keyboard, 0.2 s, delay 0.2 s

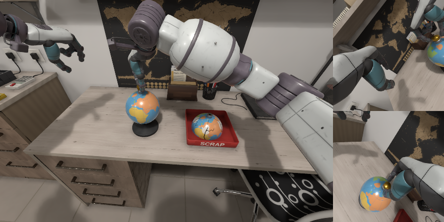R -111 274 516, 1 100 -1, -37 1 93, 19, tips 21 31 153, 23 85 155, 8 55 91. L -360 187 530, -9 90 42, -48 33 -81, 27, tips 21 -25 153, 22 -91 155, 8 -54 93. Base. Camera 528, 0 63 78, 100 0 0

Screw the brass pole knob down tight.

R> d3 r16 i1 z16 thumb 0 -7 0 index 0 7 0 L> x1
